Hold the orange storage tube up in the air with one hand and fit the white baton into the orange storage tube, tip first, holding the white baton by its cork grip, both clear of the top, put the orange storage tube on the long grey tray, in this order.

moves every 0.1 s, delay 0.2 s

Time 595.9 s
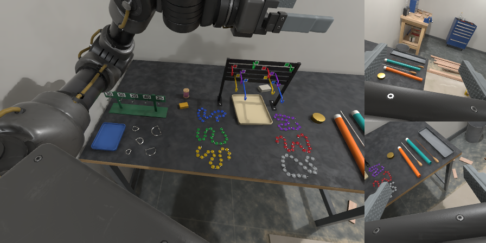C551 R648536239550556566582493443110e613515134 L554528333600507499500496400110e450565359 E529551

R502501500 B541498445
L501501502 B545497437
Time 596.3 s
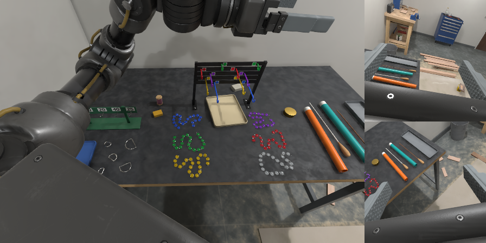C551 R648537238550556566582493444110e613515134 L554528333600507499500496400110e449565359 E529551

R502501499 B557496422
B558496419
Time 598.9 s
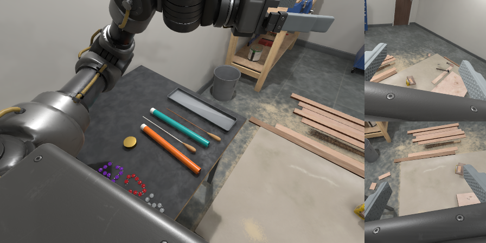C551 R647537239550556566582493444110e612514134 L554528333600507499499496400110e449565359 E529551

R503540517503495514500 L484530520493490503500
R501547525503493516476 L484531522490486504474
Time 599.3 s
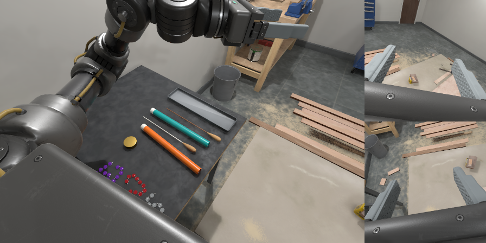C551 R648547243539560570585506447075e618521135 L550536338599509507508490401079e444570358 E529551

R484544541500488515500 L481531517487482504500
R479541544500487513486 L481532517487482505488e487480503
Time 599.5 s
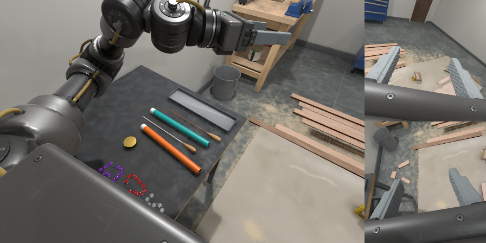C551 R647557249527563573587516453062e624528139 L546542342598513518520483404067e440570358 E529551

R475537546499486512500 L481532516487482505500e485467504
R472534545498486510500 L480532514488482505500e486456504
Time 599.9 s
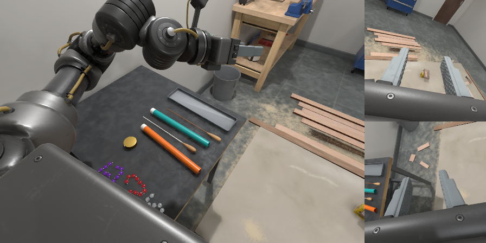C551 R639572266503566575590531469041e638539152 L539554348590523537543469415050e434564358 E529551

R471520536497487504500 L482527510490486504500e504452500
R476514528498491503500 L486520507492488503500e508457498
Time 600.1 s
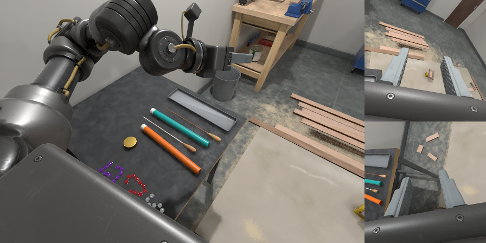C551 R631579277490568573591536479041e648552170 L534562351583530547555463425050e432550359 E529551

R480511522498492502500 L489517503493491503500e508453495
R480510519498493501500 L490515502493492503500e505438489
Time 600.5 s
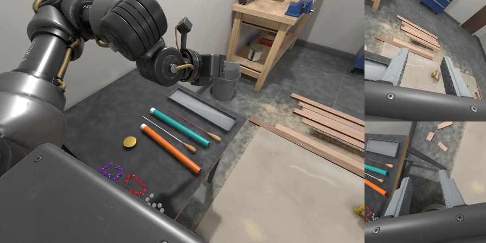C551 R623584287479570568592538489041e652561186 L530569352575537554566458437050e434532357 E529551

R480510520498492500500e503502531 L487518504494491503500e523423469
R478510520497492500500e503498530 L486518505493490503500e530433466
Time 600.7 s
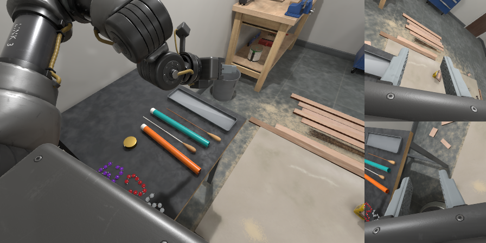C551 R620586290476570567592538492041e652562189 L529571353573540556569457442050e434524355 E529551

R472512524497490499500e502497539 L483523504492488504500e546435459
R465515530496487498500e500493548 L480527504490486505500e559441452
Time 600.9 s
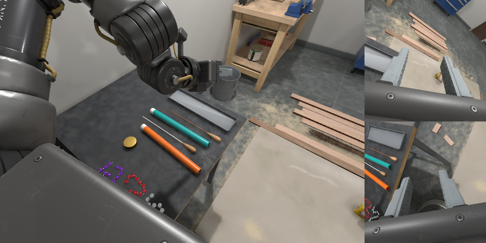C551 R615589294472572564592538498041e653563198 L525576354568544559573455449050e441503346 E529551

R459517534495485497500e497492557 L477530505489484505500e564456455
R456518535495485496500e493490562 L476532505488482505500e555481471
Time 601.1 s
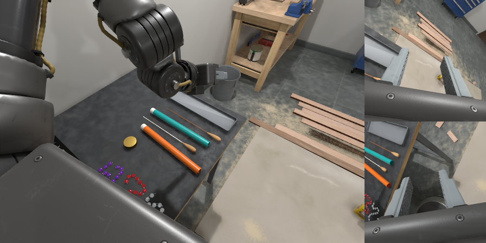C551 R610590298469573561593538503041e653563202 L523579354563548561577454456050e446497343 E529551

R453518534495484494500e489488563 L475534503487482505500e544500487
R452519533496484493500e484488564 L474534501487482505500e534509497
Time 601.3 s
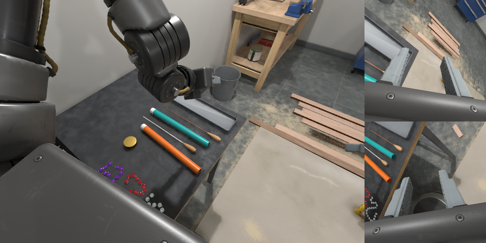C551 R600595307463576553593535513041e652560219 L517586356553556564584453472050e463487332 E529551

R451519531496484492500e480485563 L474534500487482505500e526513503
R451519529497484491500e475486563 L476533498488482505500e517519510
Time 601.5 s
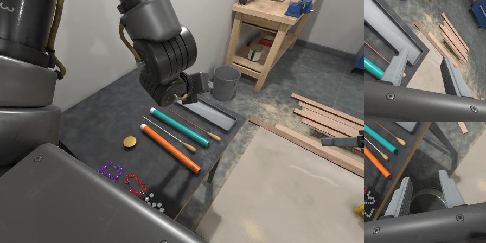C551 R593598311462579548592533520041e650559225 L514591356545561565587454482050e467487331 E529551

R452519527497485490500 L477533496488482505500e508524517
R451520526498485490500 L477533495488482505500e501528523
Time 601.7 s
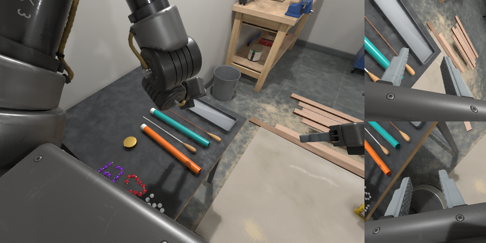C551 R584602317461582542591528529041e647557237 L509598355536568564590456497050e472490331 E529551

R449521525499485491500e461496557 L476533495487482504500e494530525
R448522524499485491500e459490552 L476533495487483504500e489534526
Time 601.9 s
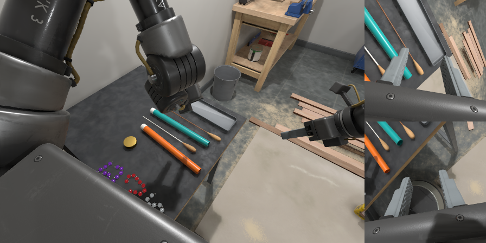C551 R572606324463586535589522540041e638554256 L504605354524575562590460515050e474497337 E529551

R448522522500486491500e456491549 L476533494487483504500e485537526
R448522519501486491500 L477532492488483505500e483539527
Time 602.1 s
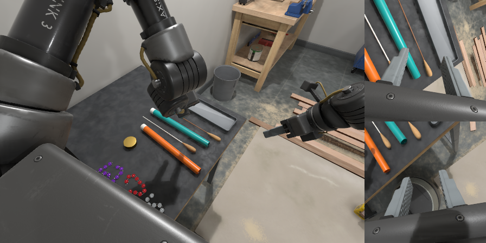C551 R562611328465589531586517549041e630552266 L499612353515581557589464528050e472503341 E529551

R447523516502487492500 L477532492488482505500e484536523
R447525515502487494500 L477532491488482505500
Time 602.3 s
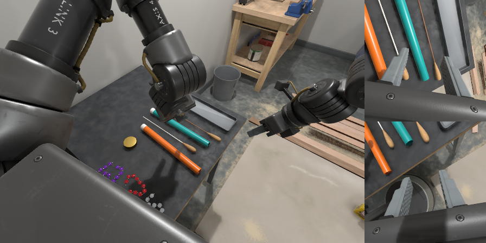C551 R555614331467590528583513555041e626551270 L496617352508585553587468538050e470507344 E529551

R447527512502488495500 L478532491488482504500e485531516
R447528510502489496500 L479532490487482504500e481534516
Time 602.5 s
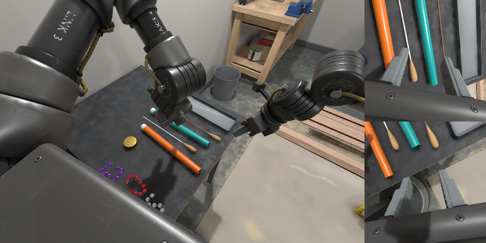C551 R542620335470592526577507564041e612553282 L491624351498590544581476554050e466517350 E529551

R448529507502490497500 L478534491489484504500e482536515
R449533505503491498500e456525518 L477538491490487503500e487536511
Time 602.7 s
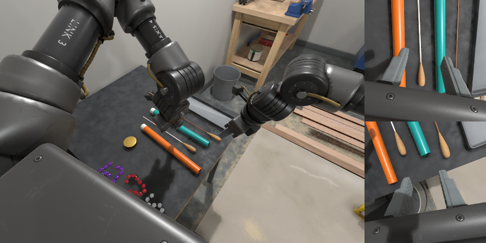C551 R534624337470592525573505568041e607554285 L487629349492592538576481562050e465520352 E529551

R456535503503492498500e462528512 L481536493494492502500e490532509
R464538500502494499500 L487529497e491528507
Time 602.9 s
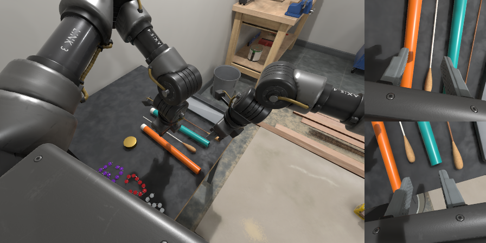C551 R522631338470593524567502574041e594559291 L482638347485595529568489572050e460530356 E529551

R476534498501496499500 L494517500e491521505
R486528497 L498507500500500500500
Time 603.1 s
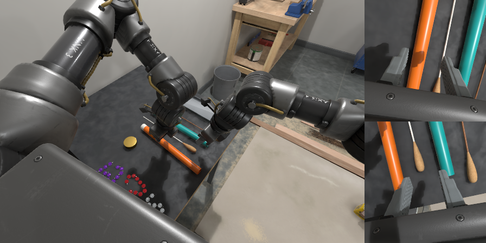C551 R514639339470593524564501577041e587565293 L479644346483595526566491575050e459536357 E529551

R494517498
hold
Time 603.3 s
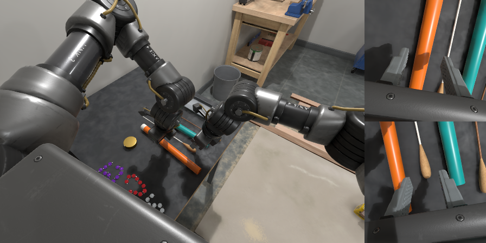C551 R511644338471593523562500578041e584569293 L478646346483595525566491575050e457538358 E529551

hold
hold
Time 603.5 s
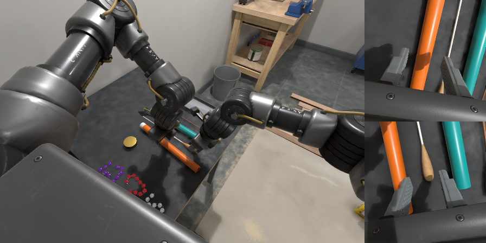C551 R511646338471593523562500578041e583570293 L479646346483595526566491575050e457538358 E529551

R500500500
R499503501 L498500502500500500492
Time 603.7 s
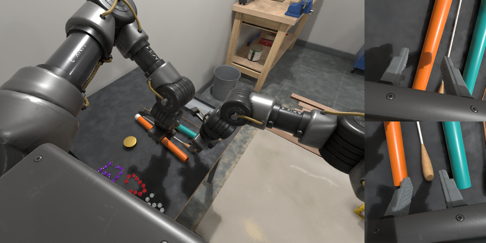C551 R511646338471593524562500578041e583570293 L479646346483595526566491575050e457538358 E529551

R498512503 L494502509
R497521505 L490506517500501500500
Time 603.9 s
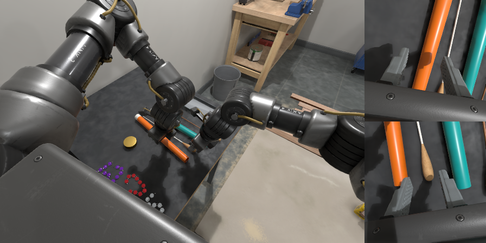C551 R511646338471593524562500578041e583570293 L479646346483595526566491575050e457538358 E529551

R497528505 L487515522500502501500e470520505
R497528504 L486522522500503501500e472527504
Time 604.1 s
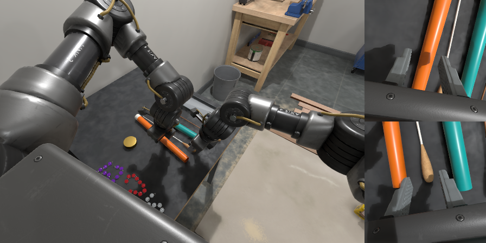C551 R510649339470593524562500578041e583571293 L477646349483595526566491575042e455538358 E529551

R499522502 L490527515e480530503
R500514500e498507498 L495525508e487527501
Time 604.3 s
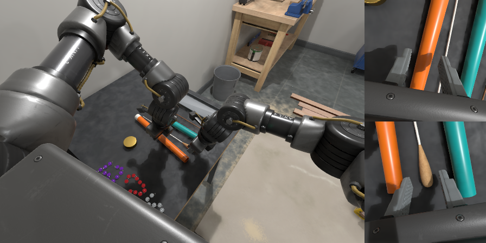C551 R509656340471593523562500578041e580576292 L474650354483595526567492573042e447544359 E529551

Re500503498 L499518502e492523501
L499512500e494517500
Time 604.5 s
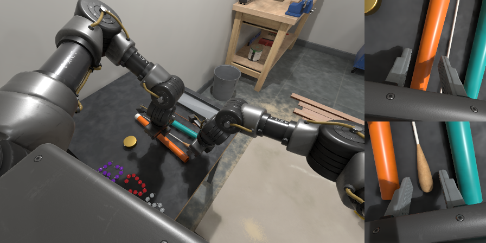C551 R510658340471593523562500578041e580577292 L473654355483595526568492573042e446547359 E529551

R500500500 L500505500
hold
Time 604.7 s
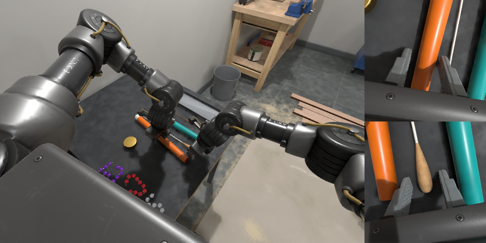C551 R509659340471593524562500578041e579578292 L473658356483595526568492573042e443553360 E529551

hold
R500500500500501500468 L501500500500500500476
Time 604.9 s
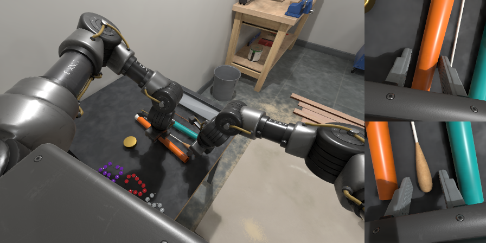C551 R509659340471593524562500578041e580578292 L473659356483595526568492573042e443554360 E529551

hold
hold
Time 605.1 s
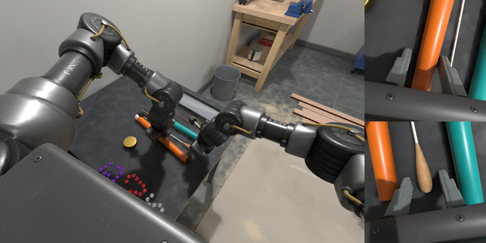C551 R509659340471593524562500578041e579578292 L473659356483595526568492573042e443554360 E529551

hold
hold
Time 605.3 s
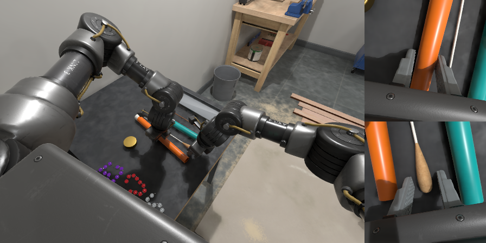C551 R509659340471593524563500578029e579578292 L473659356483595526568492573028e444554360 E529551

hold
hold
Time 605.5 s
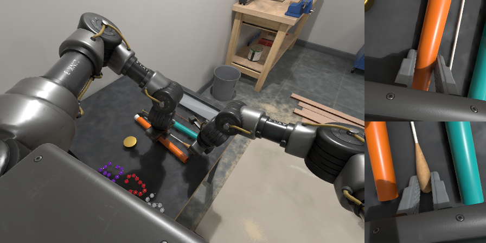C551 R509659340471593524563500578018e579578292 L473659356483595526568492573027e444554360 E529551

hold
R502489500 L500495499
R505476501 L500490499
R515462504 L501483500
R527458506 L501479501
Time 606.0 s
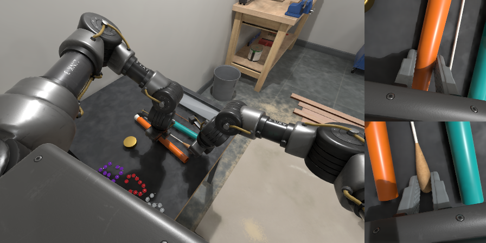C551 R510657340471593524563500578018e581576292 L473658356483595526568492573027e443553359 E529551

R540460507 L504474504
R549467505 L508472505500500500500
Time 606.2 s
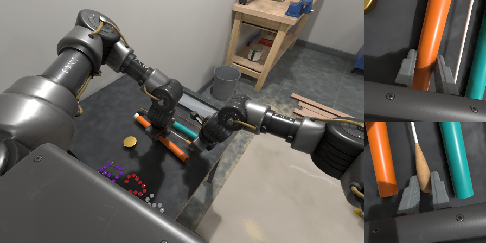C551 R513650341471593524563500578018e585570292 L473655356483595526568492573027e443550360 E529551

R555474503500501500500 L513472509500501499500
R557478501 L517475513
